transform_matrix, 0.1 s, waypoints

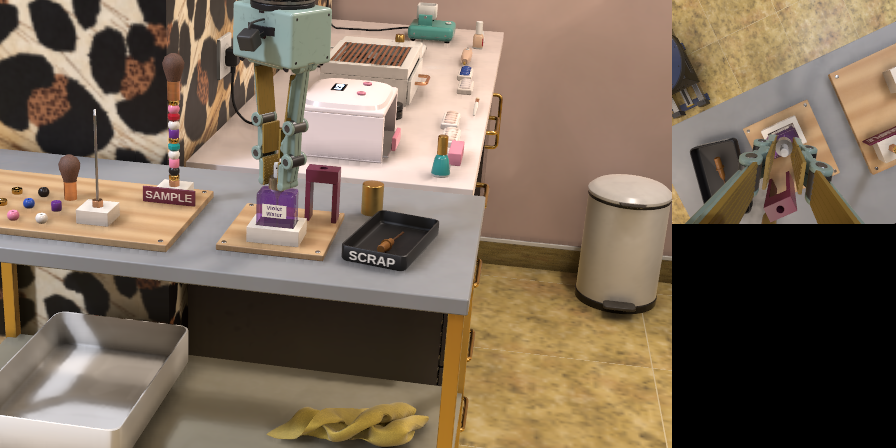R 679 -671 916, 0 0 -100, 84 -54 0, 25. Camera 340 844 1424, 15 -92 -35, -98 -18 4
matrix: 0.535 0.845 -0.003 0.679 0.845 -0.535 0.003 -0.671 0.001 -0.004 -1.000 0.916; gripper: 0.025

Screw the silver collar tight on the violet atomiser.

matrix: 0.685 0.729 0.006 0.679 0.729 -0.685 -0.002 -0.670 0.002 0.006 -1.000 0.916; gripper: 0.000
